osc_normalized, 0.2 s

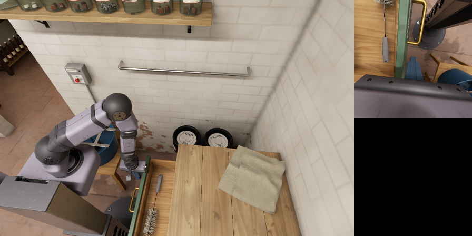R 156 -213 801, -1 0 -100, 0 100 0, 0. Camera -219 -495 1829, 62 9 -78, 11 -99 -2

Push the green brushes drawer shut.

[0.002, -0.125, -0.130, -0.005, -0.008, 0.002, 1.00]
